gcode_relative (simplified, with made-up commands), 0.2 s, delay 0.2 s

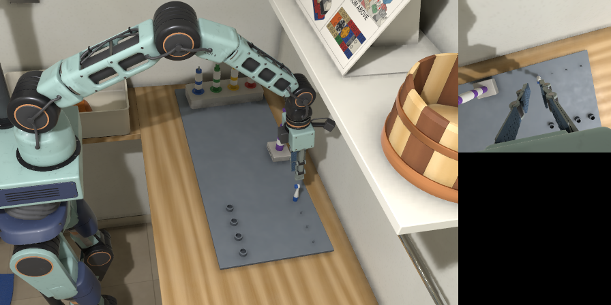R 676 -41 129, 15 0 -99, 0 -100 0, 26. Base. Camera 204 -951 1132, 20 69 -69, 97 -22 6

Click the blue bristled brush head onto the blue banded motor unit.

G91 G1 X0.6 Y-1.2 Z-4.0
